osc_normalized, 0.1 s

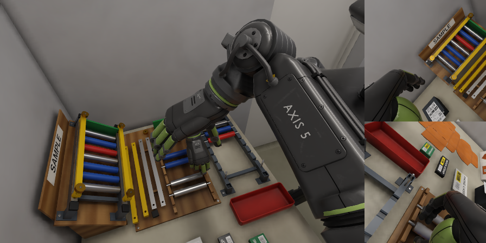R 410 -114 75, 3 -11 -99, -27 95 -12, 29, tips 15 25 124, 24 68 126, 7 69 126, -10 41 66, -22 39 60. L 456 90 459, 0 0 -100, -100 0 0, 96, tips 15 12 123, 21 -106 124, 4 -106 125, -13 -107 122, -28 -104 102. Base. Camera 456 355 782, 2 -72 -70, -100 3 -6

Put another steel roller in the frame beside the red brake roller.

[0.074, 0.112, 0.004, 0.004, -0.002, 0.001, 0.40, 0.000, 0.000, 0.000, 0.000, 0.000, 0.000, 0.000, 0.000, 0.000, 0.000, 0.000, 0.000, 0.000, 0.000, 0.000, 0.000, 0.000, 0.000, 0.000, 0.000, 0.000, -1.00, 0.000, 0.000, 0.000, 0.000, 0.000, 0.000, 0.000, 0.000, 0.000, 0.000, 0.000, 0.000, 0.000, 0.000, 0.000, 0.000, 0.000, 0.000]
